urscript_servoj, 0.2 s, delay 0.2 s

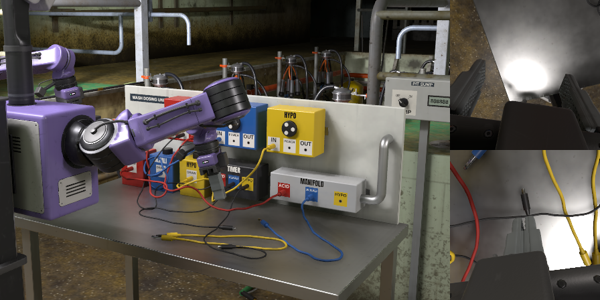R joints 135 58 39 120 -60 -94 153, 452 -314 101, 8 -25 -97, -95 -30 0, 3. L joints 126 61 79 122 -35 -110 70, 424 197 252, 15 -8 -98, -43 -91 0, 94. Torso joints 669. Base. Camera -1007 -1205 610, 84 50 -22, 51 -86 0
servoj([2.3613, 1.0137, 0.6729, 2.0922, -1.0486, -1.6414, 2.6709]) # right
rq_move(247) # right
servoj([2.1974, 1.0703, 1.3717, 2.1240, -0.6128, -1.9124, 1.2265]) # left
rq_move(1) # left
set_torso([0.669])
set_base([0.000, 0.000, 0.0000])

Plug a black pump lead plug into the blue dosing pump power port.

servoj([2.1964, 0.8545, 0.6115, 2.1114, -1.3442, -1.6172, 2.9078]) # right
rq_move(179) # right
servoj([2.1950, 1.0713, 1.3714, 2.1251, -0.6162, -1.9101, 1.2252]) # left
set_torso([0.670])
set_base([0.000, 0.000, 0.0006])
